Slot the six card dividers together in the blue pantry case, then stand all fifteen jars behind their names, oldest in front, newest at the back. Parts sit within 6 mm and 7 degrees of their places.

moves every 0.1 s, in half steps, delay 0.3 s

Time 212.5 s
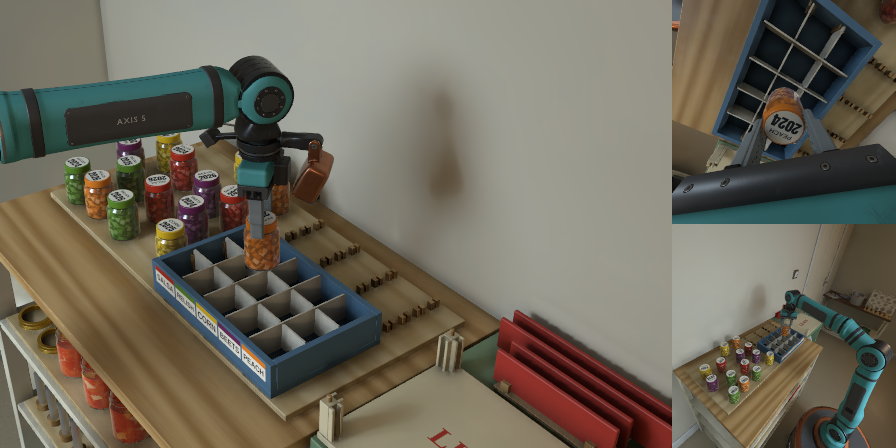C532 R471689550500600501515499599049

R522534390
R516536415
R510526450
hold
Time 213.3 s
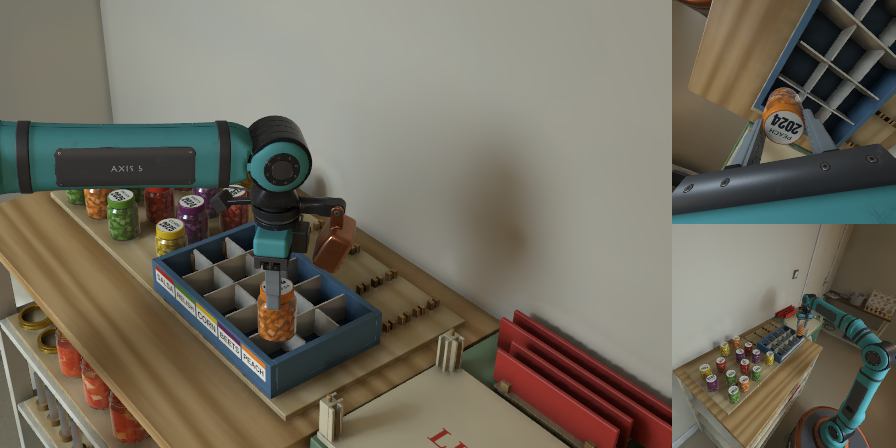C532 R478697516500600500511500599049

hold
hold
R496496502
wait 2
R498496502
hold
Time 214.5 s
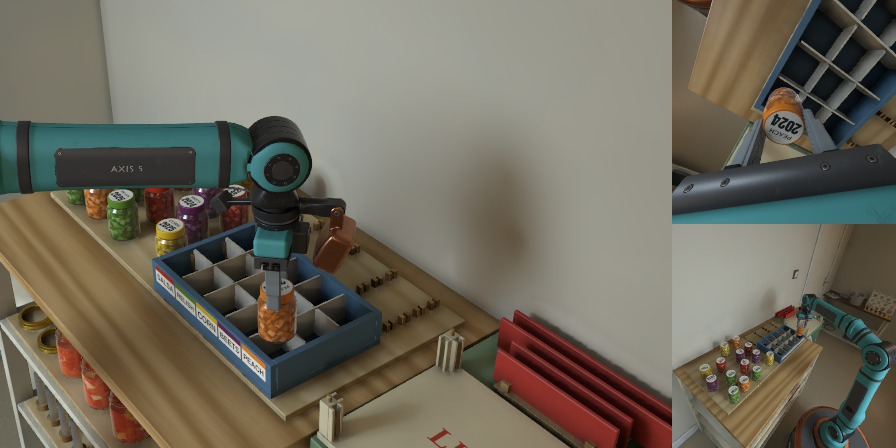C532 R478697517500600500511500599049

R498556500
R496562498
R496562498
R496548498
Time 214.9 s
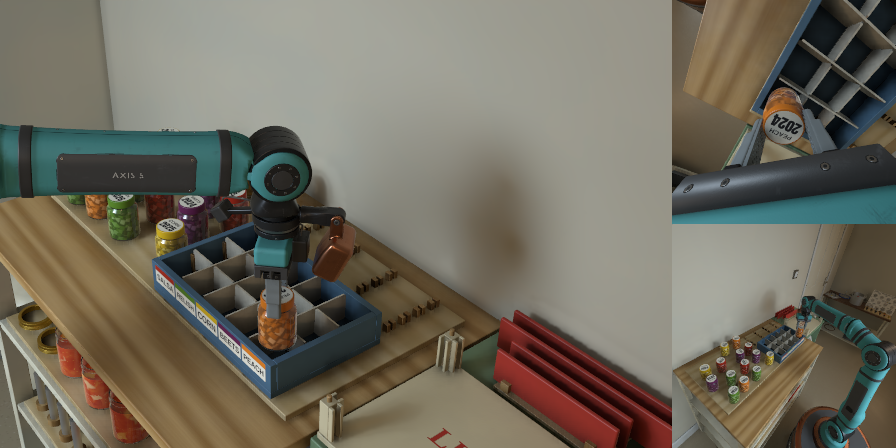C532 R478702517500600500511500599049

R498536500500500498519
hold
R498508500
hold
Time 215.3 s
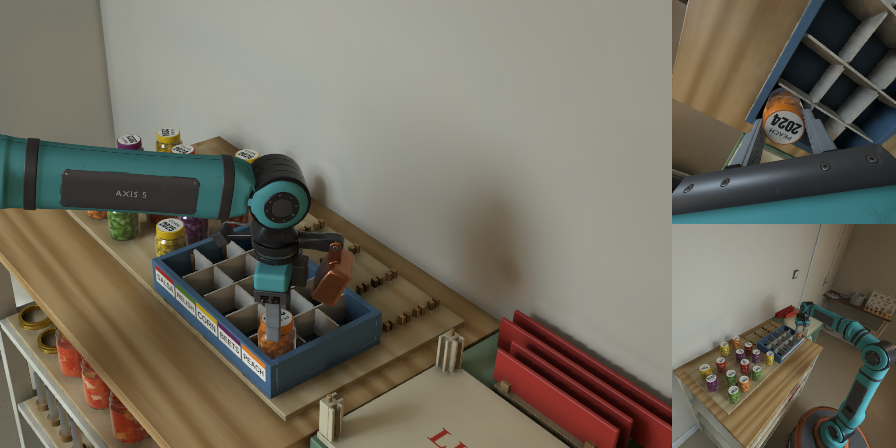C532 R478711516500600500511500599051

hold
hold
R498474500
R498450502
R498418514
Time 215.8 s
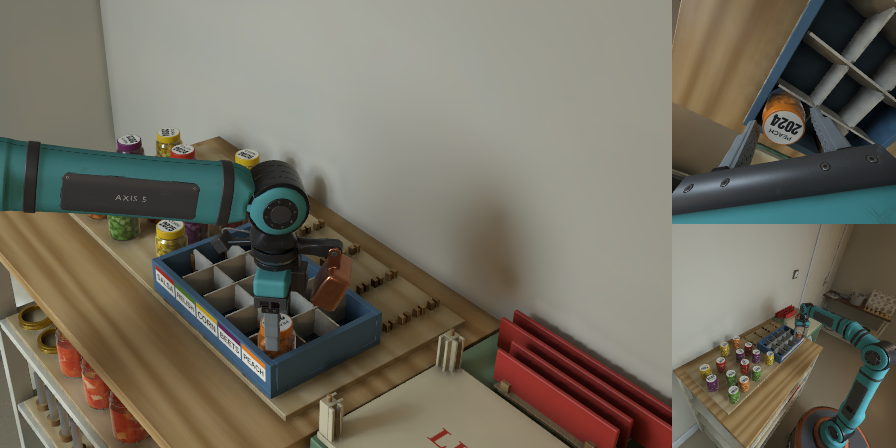C532 R478713516500600500511500599068

R496402533
R494416569
R492442604500502500500
R491472628500504502500
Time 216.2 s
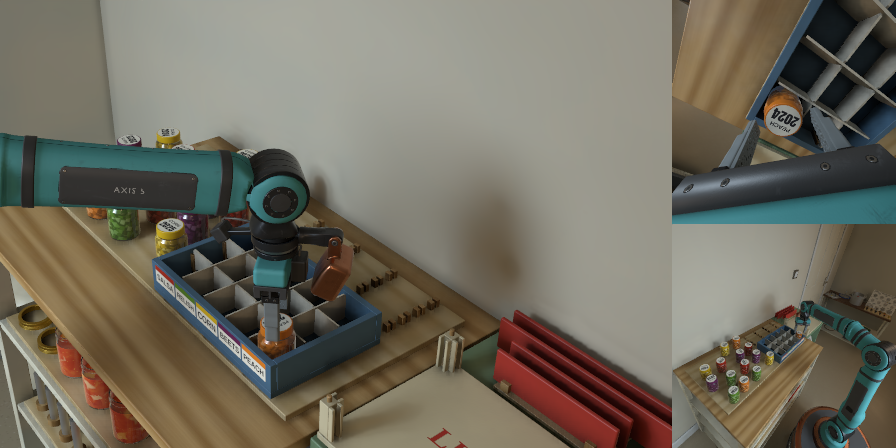C532 R478707517500600500511500599068

R490486640500506500500
R490494642500506500500
R489496643500506500500
R490498643502506500500
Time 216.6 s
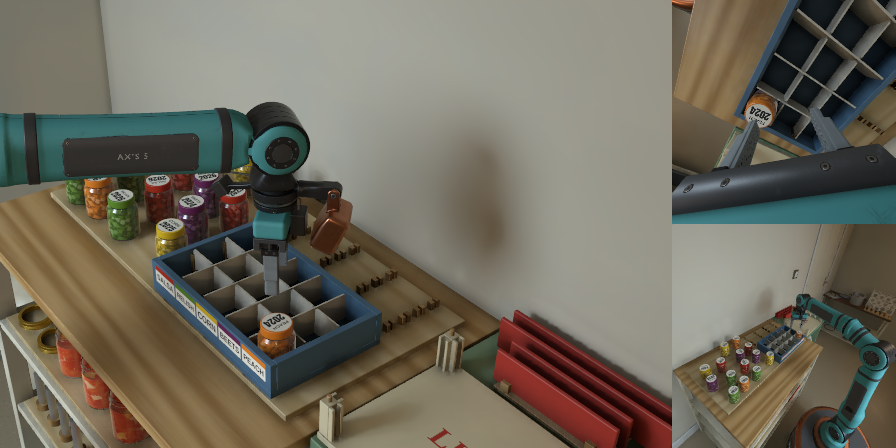C532 R477696531500600500512500599068

R489498643502506500500
R490498643502506500500
R489498642502506500500
R491498642502506500500
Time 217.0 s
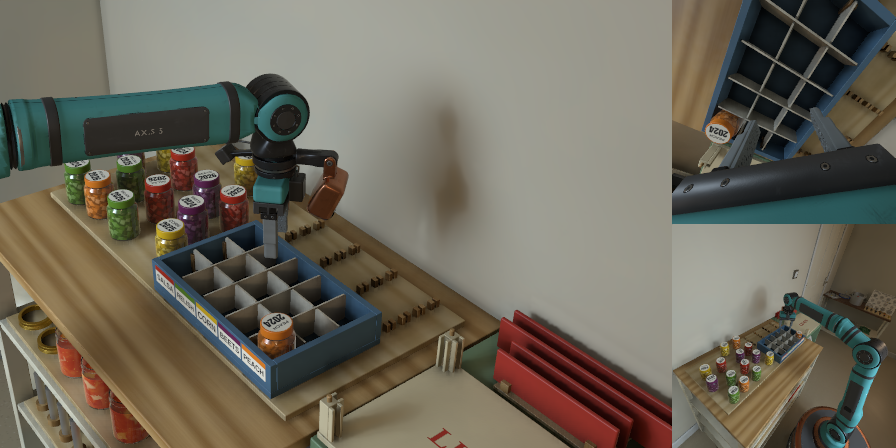C532 R476696554500600499516501599068

R490498642502506502500
R491498642500506502500
R490498641500506500500
R489498641502506500500
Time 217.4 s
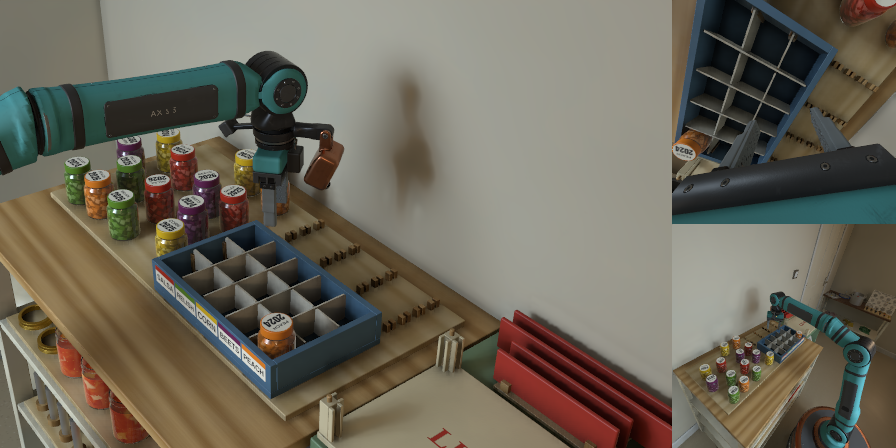C532 R475696577501600500519500598068

R490500639502506500500
R491506640502506500500
R490514640502506500500
R491528636
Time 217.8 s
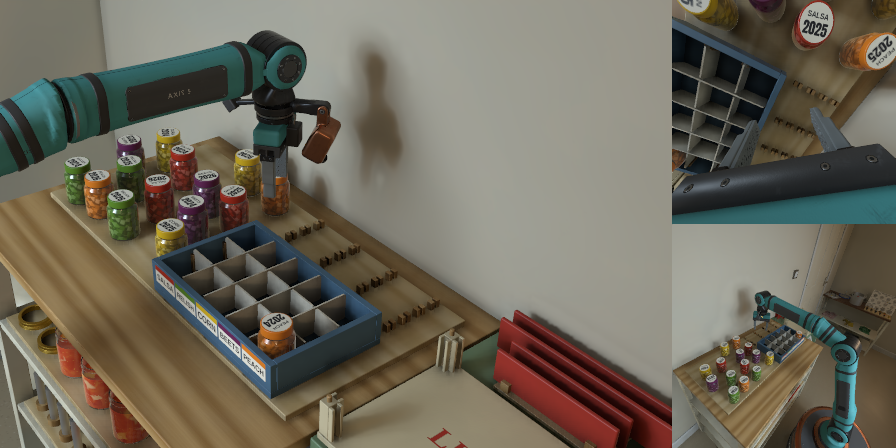C532 R473696601500600499523501597068

R492540628501504502500
R493546605
R494542578
R496528545
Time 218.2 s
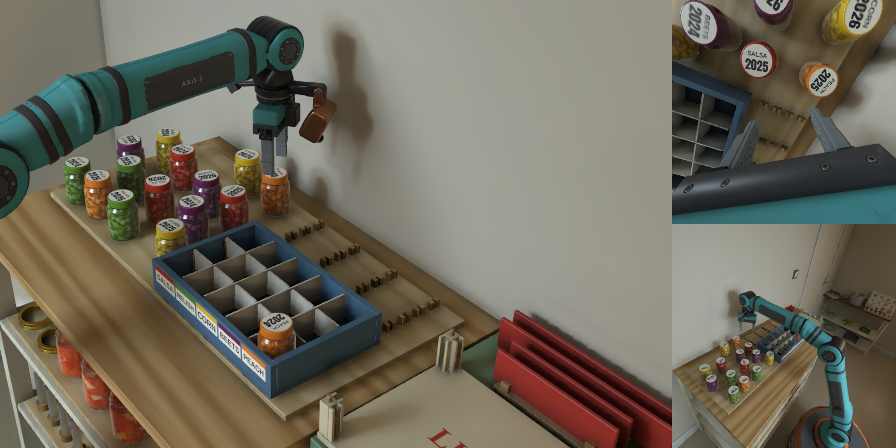C532 R472698624501600500526500597068

R495512520502500499500
hold
hold
hold
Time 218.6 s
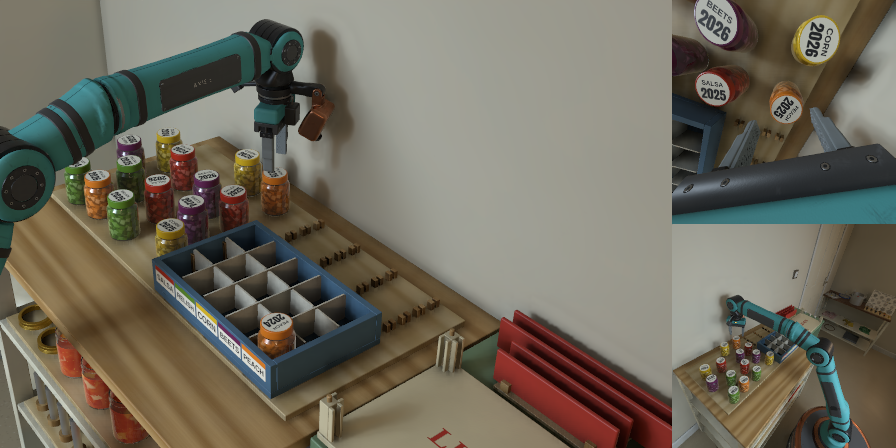C532 R472705639500600499527501596068

hold
hold
R501496496
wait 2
R499496496
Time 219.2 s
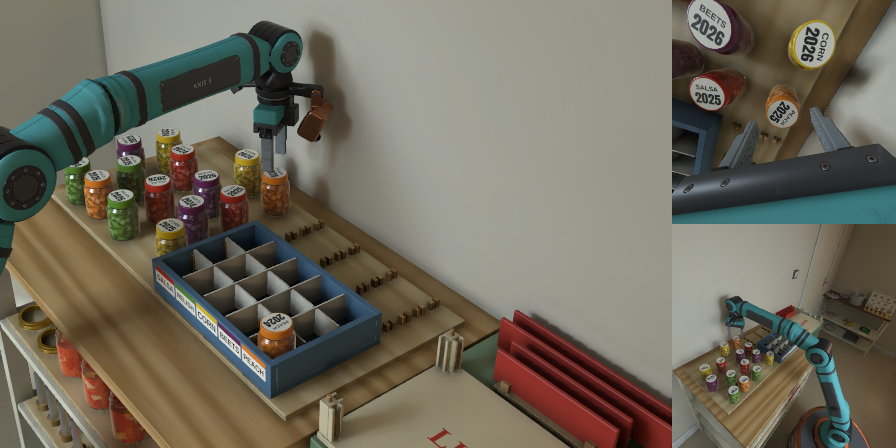C532 R471706640500600500527500596068

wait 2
R499512496
R499528496
R499542496
R499548496
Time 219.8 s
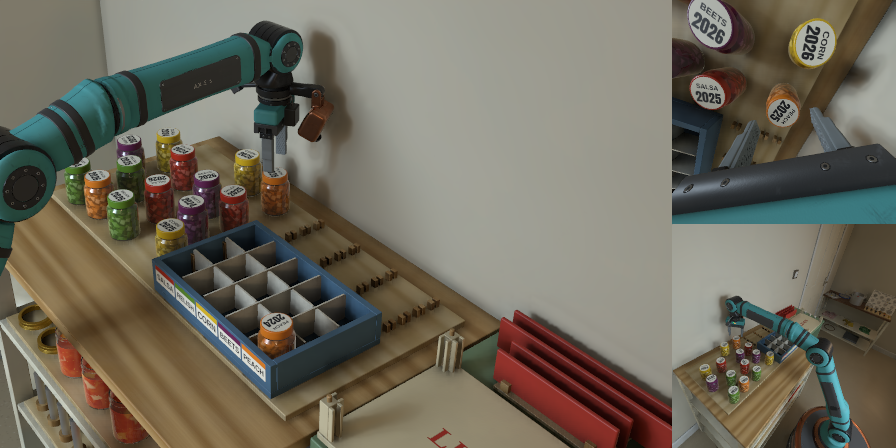C532 R471706640500600500527500596068

R497540497
R498528499
R498514499
hold
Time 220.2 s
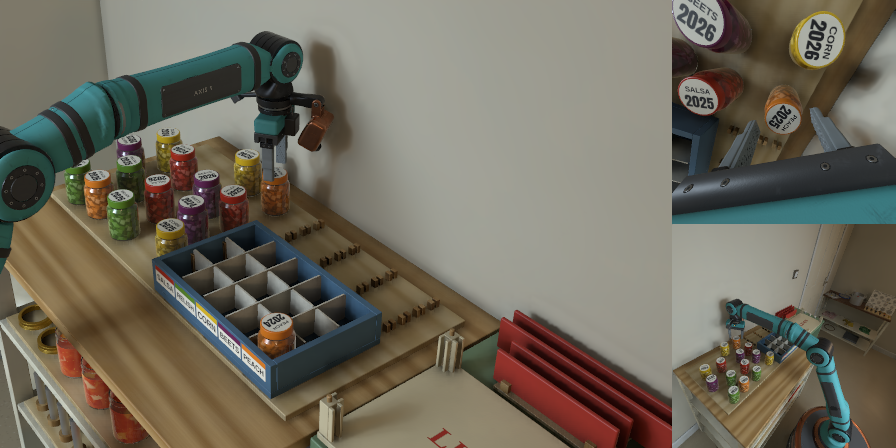C532 R471712639500600500527500596068

hold
R499496496502500499460
R499496496500500500460
R499496496500500500460
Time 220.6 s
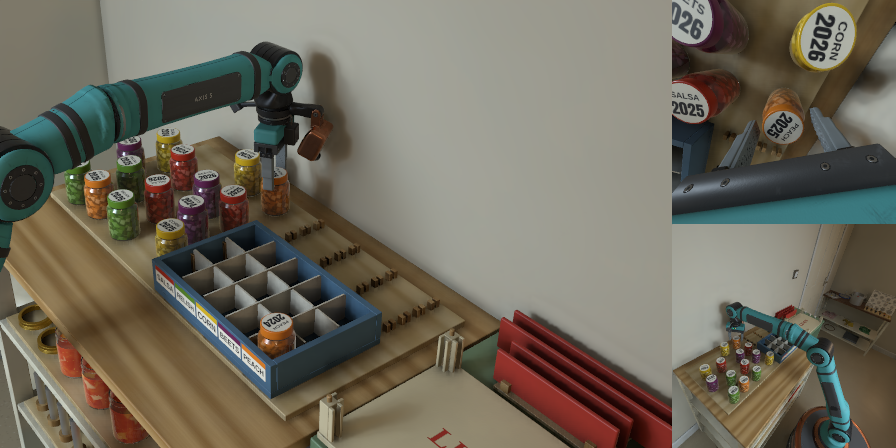C532 R471716639500600500527500596068

R499496498500500500490
R499496498502500499490
R499496498502500499490
hold
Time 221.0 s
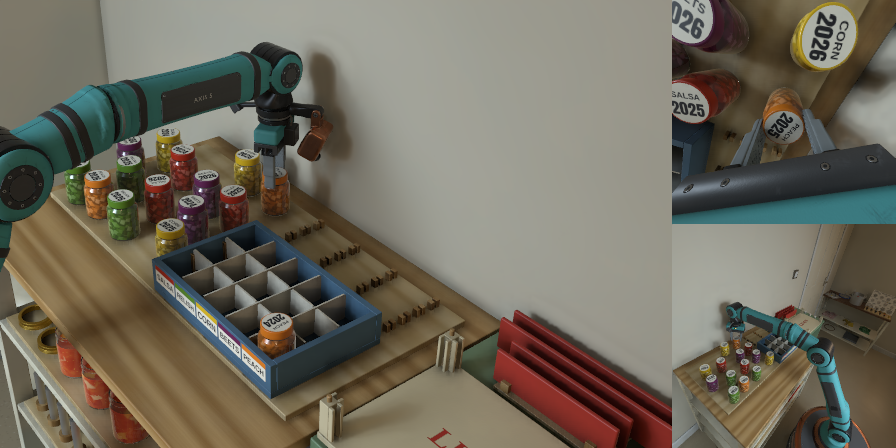C532 R471716639500600500527500596050

hold
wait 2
R499474498
R500448494
R502412479
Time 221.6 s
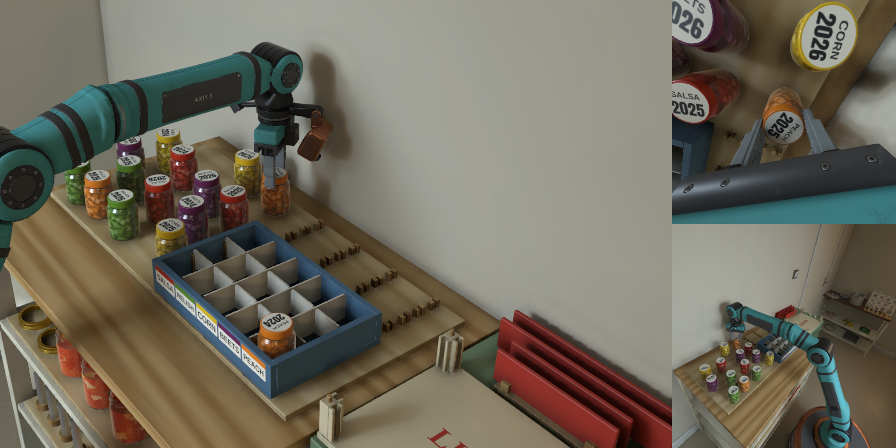C532 R471716639500600500527500596050

R505388457500498500500
R509386429
R513396405500496500500
R518420383500494500500
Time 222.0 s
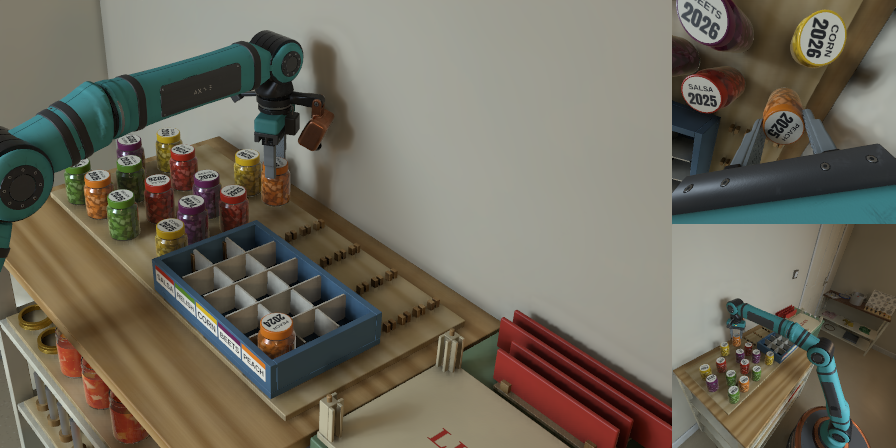C532 R472708638500600500527500596050

R521440370500494500500
R523458362500494500500
R523472358500494500500
R523484355500494498500
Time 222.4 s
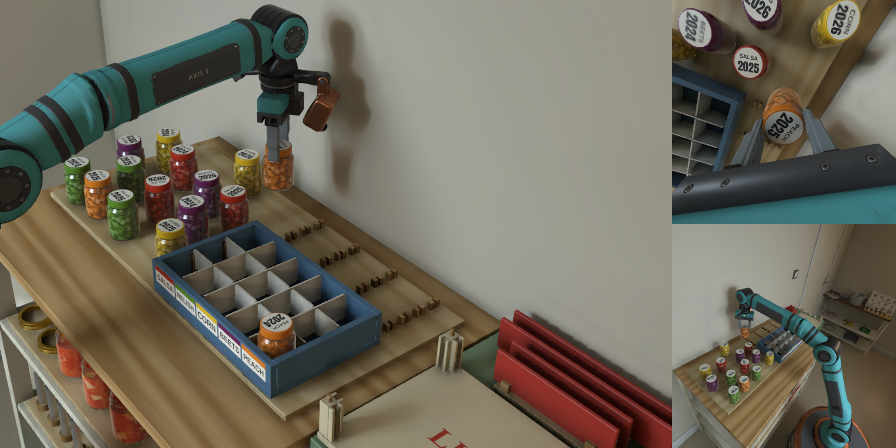C532 R474692623500600500524500597050

R524490355500494498500
R523494354500494498500
R523494354500494500500
R522494355498494500500
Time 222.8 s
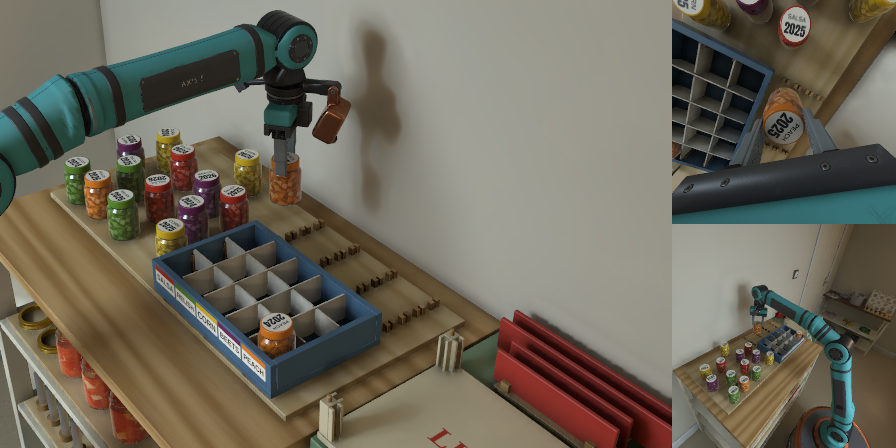C532 R478689600500600500521500598050

R523496355498494500500
R522496356498494500500
R523496354500494500500
R523494354500494498500
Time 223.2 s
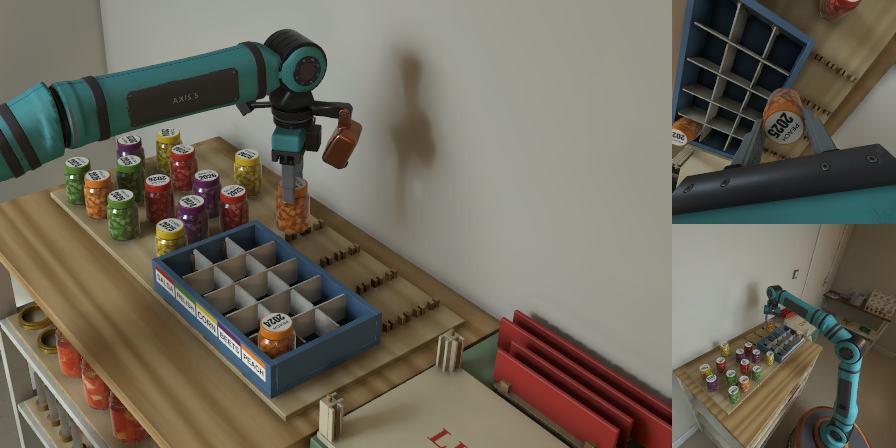C532 R482688577500600500517500598050

R522496355500494498500
R521496355500494498500
R521496360
R519496379
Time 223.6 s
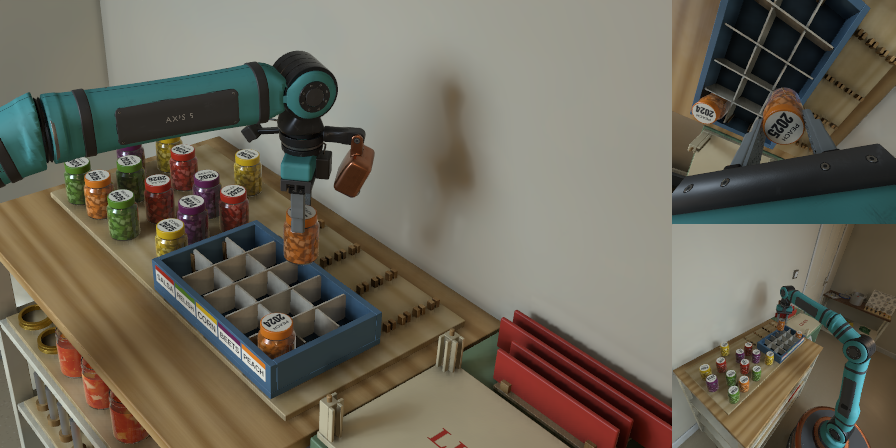C532 R487688553500600500514500599050

R515496406498498500500
R509494440
hold
hold
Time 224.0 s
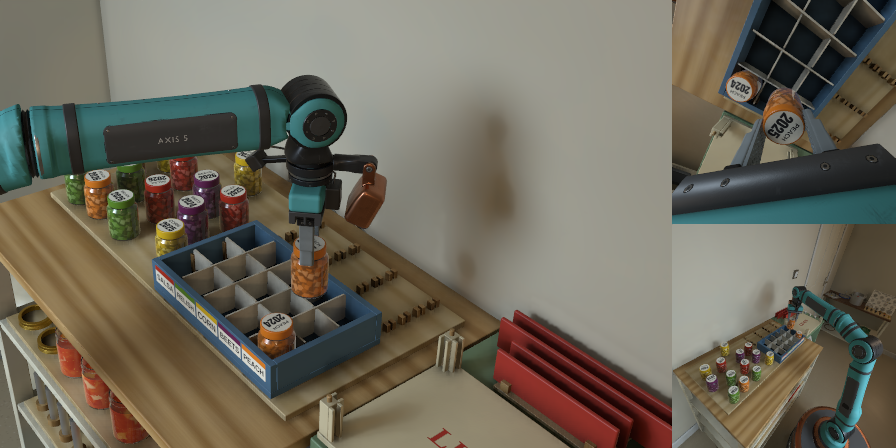C532 R490689532500600501512499599050

hold
hold
hold
hold
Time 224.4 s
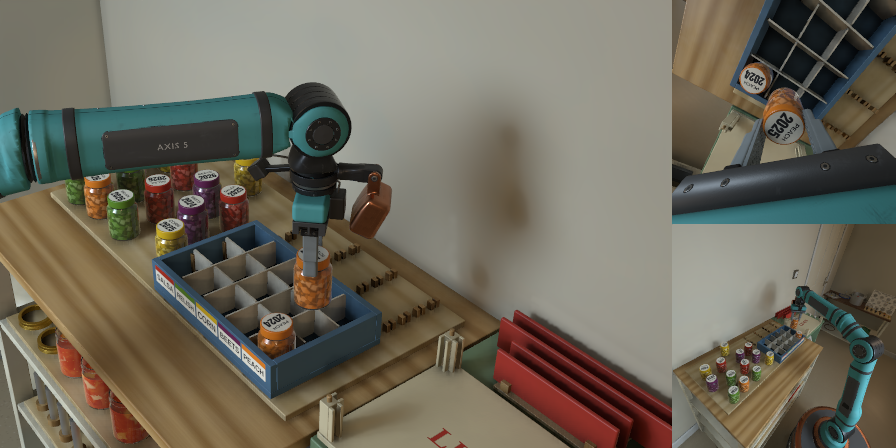C532 R491688526500600500511500599049

R498496502
R496496502
hold
hold
R498496500
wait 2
R498516500
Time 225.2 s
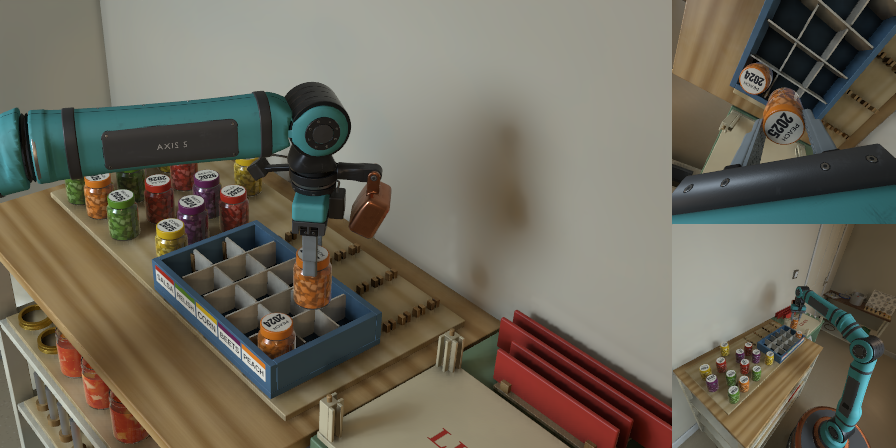C532 R491688527500600500511500599049

R496538500
R496564500
R496578500
R498582500
R498580500
R498568498
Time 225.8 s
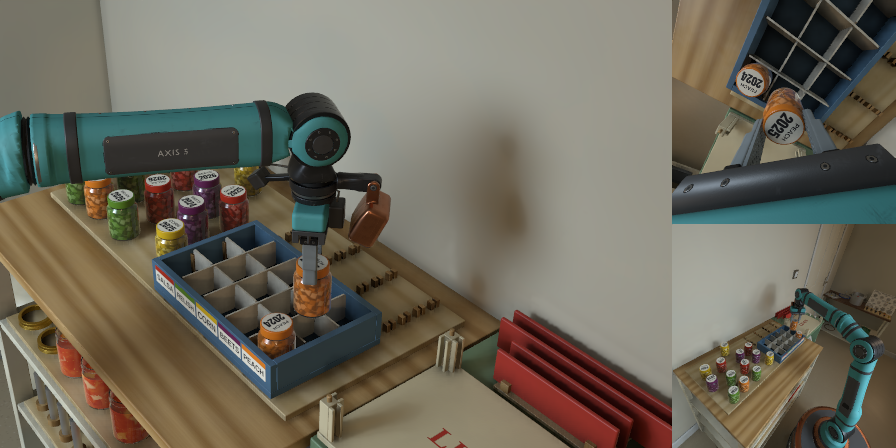C532 R491694527500600500511500599049

R496554498
R496538498
R498524500500500500519
R498514500
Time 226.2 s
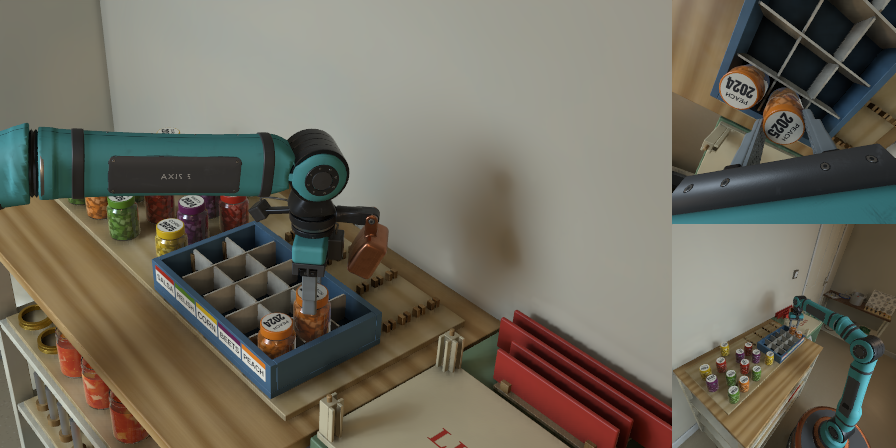C532 R491707527500600500511500599049

hold
hold
hold
hold
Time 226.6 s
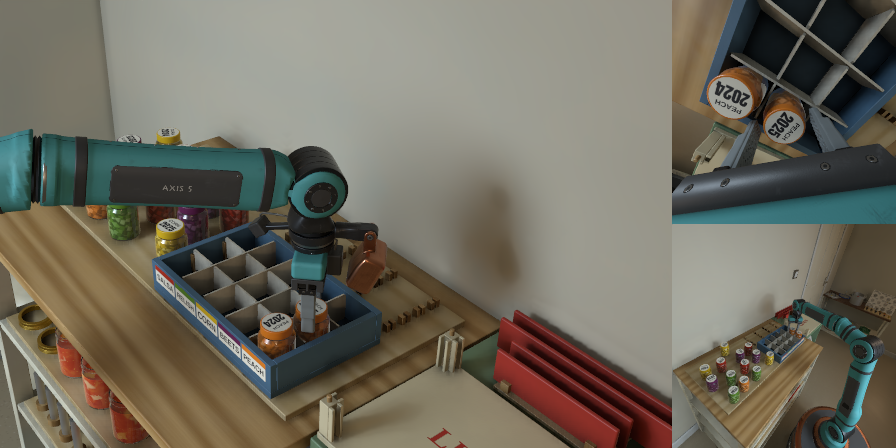C532 R491713527500600500511500599066

R498474500
R496448502
R487416510
R472402523
R447414550
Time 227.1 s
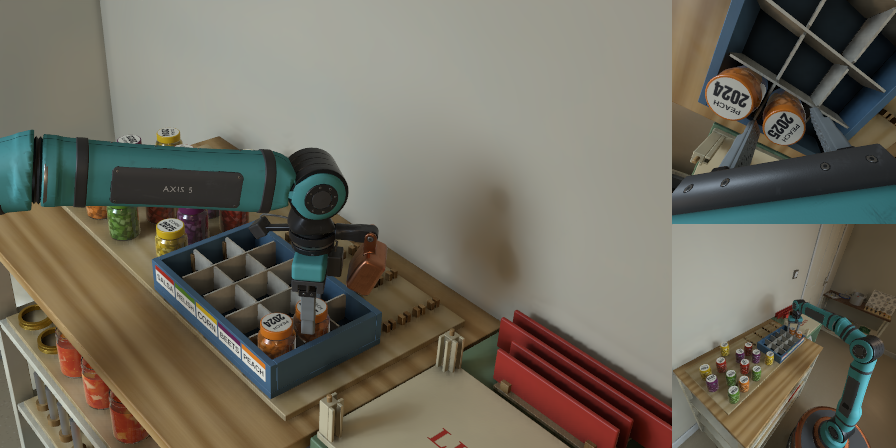C532 R491713527500600500511500599068

R424442575
R406470593
R399488600
R397494602
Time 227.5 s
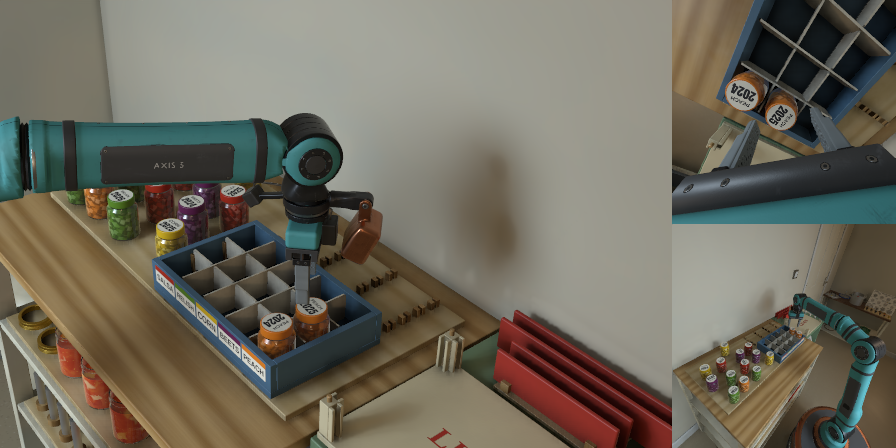C532 R487699530500600500511500599068

R395498603
R395498603
R395498603
R395498603
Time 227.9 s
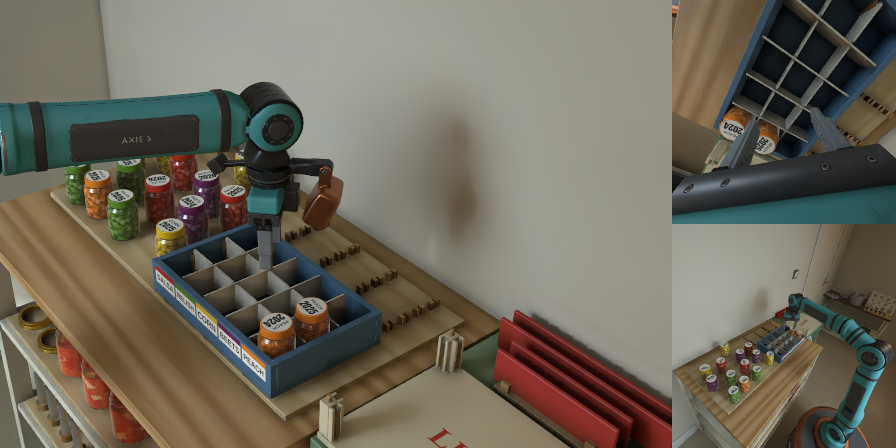C532 R474696543500600499511501599068

R395498603
R395498603
R395498603
R395498603
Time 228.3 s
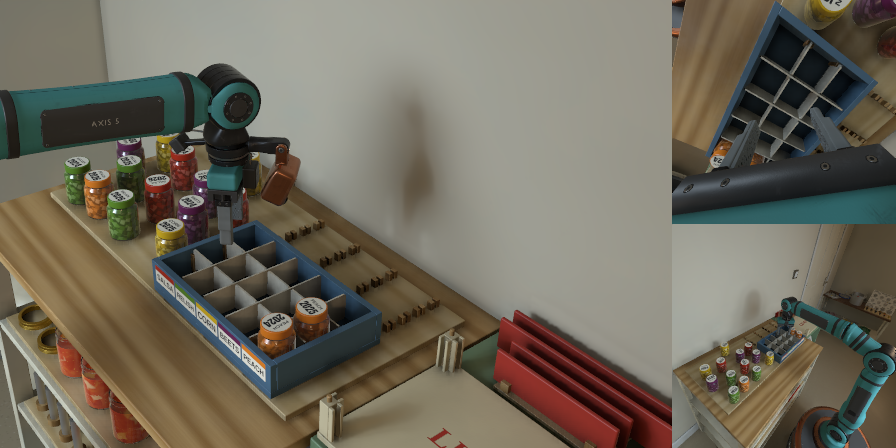C532 R456696562500600499511501599068

R395498603
R397498602
R397498602
R397498602
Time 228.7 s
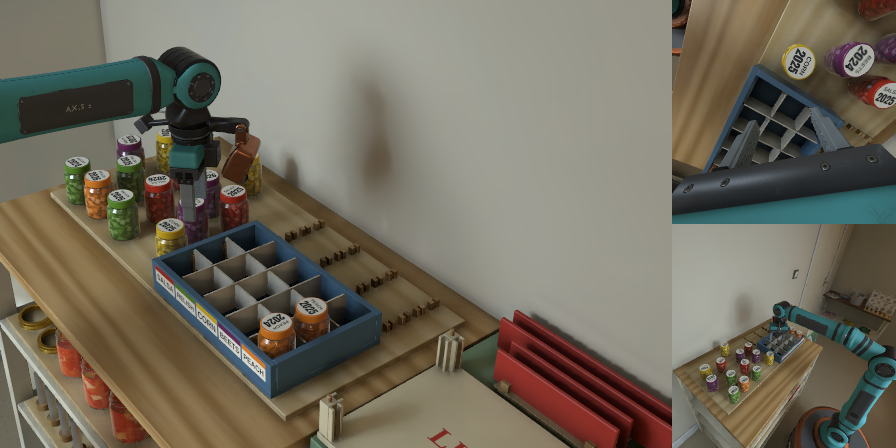C532 R439696579500600499511501599068

R395498603
R395498603
R395500603
R397504602
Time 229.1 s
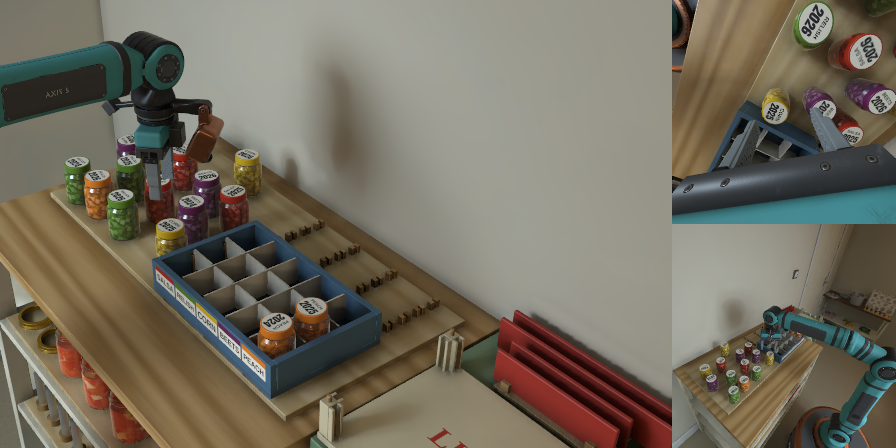C532 R422696596500600499511501599068

R397512600
R401528598
R404540594
R420546578
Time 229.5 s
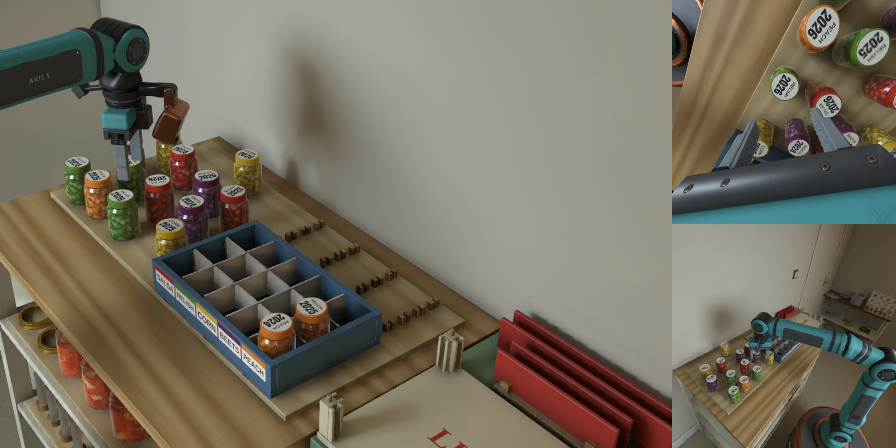C532 R405696613501600499511501599068

R440544557
R464530534
R482516516
hold
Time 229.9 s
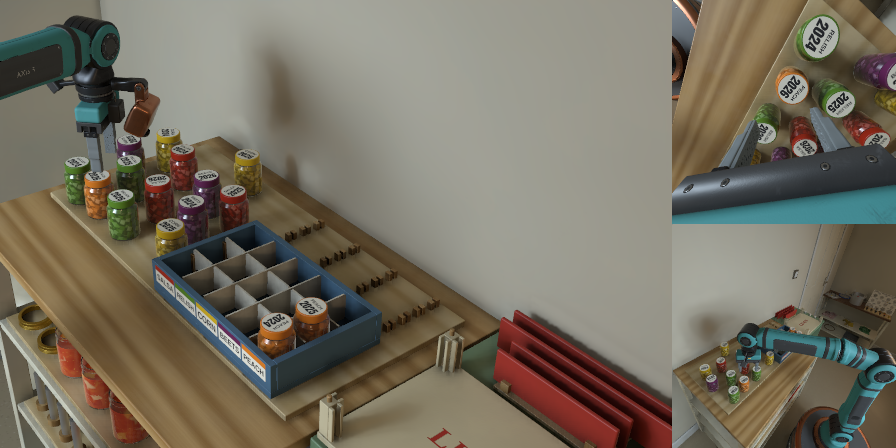C532 R390702628500600499511501599068

hold
hold
hold
hold
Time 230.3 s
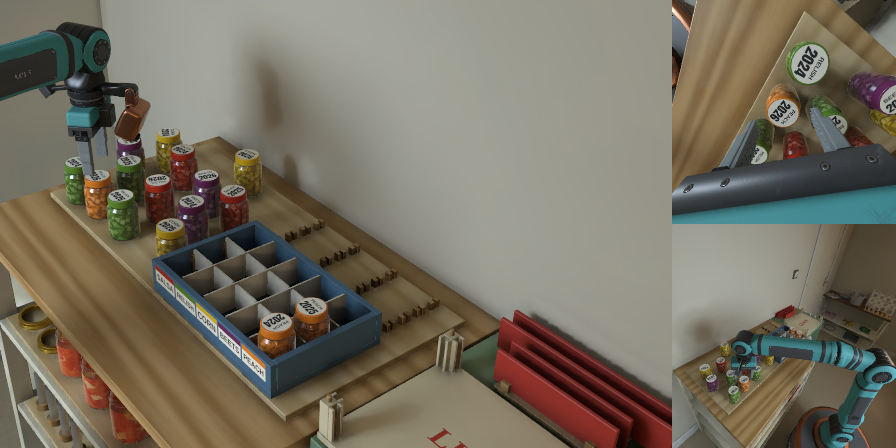C532 R386706633500600500511500599068

hold
R502498496
hold
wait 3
R498510496
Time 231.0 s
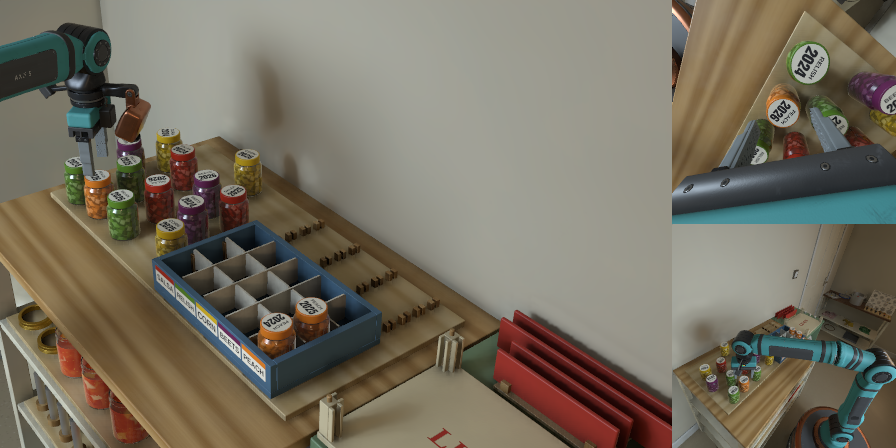C532 R386706633500600500511500599068

R498526496
R498542496
R500546498
R500540496
R500528498
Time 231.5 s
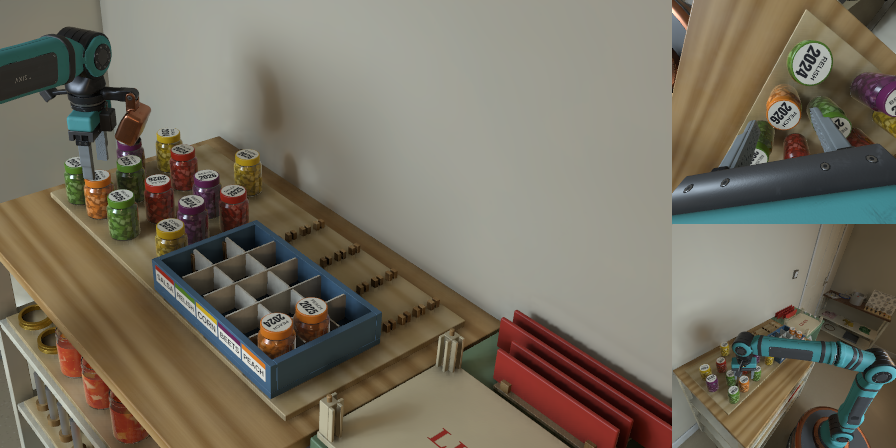C532 R386709633500600500511500599068

hold
R498506498
hold
R500498496502500500460
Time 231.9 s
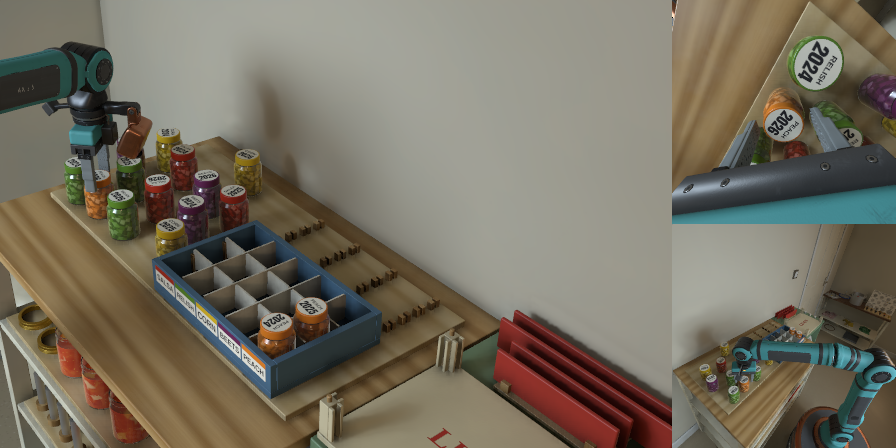C532 R386715633500600500511500599068

R500498496502500500460
R500496498500500500460
R500496498500500500490
R500496498500500500490
